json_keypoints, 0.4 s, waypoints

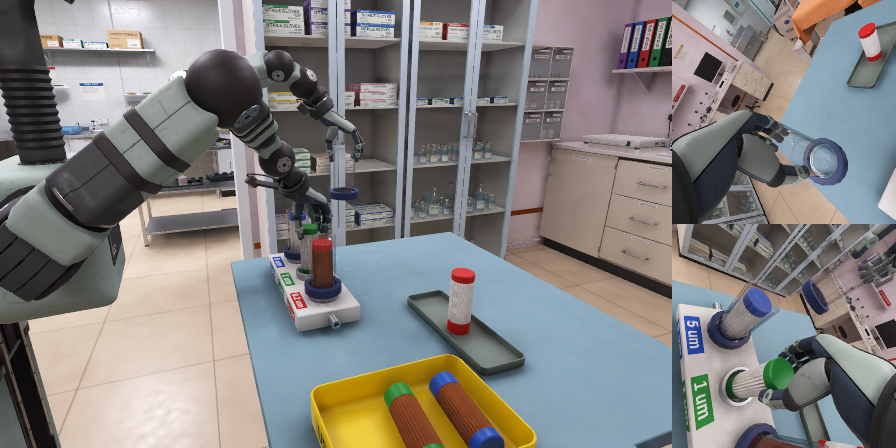R 508 39 150, 1 -1 -100, 87 49 0, 47, tips 13 10 104, 18 70 105, 3 69 106, -10 66 102. L 641 151 291, 0 1 -100, -92 38 1, 47, tips 13 -10 105, 18 -70 105, 4 -71 105, -10 -64 102. Base. Camera 239 -758 438, 37 88 -31, 92 -39 -1
{"right": {"points": [506.5, 40.2, 269.8, 478.9, 22.6, 149.7, 536.9, 55.1, 150.0], "thumb": [12.9, 10.4, 104.4], "index": [18.2, 70.0, 105.3], "middle": [3.2, 69.0, 105.6], "ring": [-10.4, 65.6, 102.1]}, "left": {"points": [641.4, 149.0, 411.2, 610.0, 163.5, 291.5, 672.3, 137.6, 291.0], "thumb": [13.0, -10.5, 104.5], "index": [17.6, -70.5, 105.3], "middle": [3.7, -70.6, 105.0], "ring": [-10.4, -63.7, 102.1]}, "base": [0.0, 0.0, 0.000]}

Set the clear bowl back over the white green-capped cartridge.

{"right": {"points": [506.0, 36.7, 294.3, 475.1, 17.4, 174.2, 539.6, 53.2, 174.5], "thumb": [12.9, 6.4, 104.6], "index": [17.2, 72.2, 105.3], "middle": [3.2, 72.3, 105.6], "ring": [-10.4, 72.4, 102.1]}, "left": {"points": [637.5, 145.8, 411.0, 613.0, 157.3, 291.2, 661.5, 137.2, 290.8], "thumb": [13.8, -39.1, 97.5], "index": [16.8, -52.9, 102.5], "middle": [4.9, -58.7, 103.2], "ring": [-9.5, -62.5, 102.0]}, "base": [-0.1, 0.0, 0.000]}
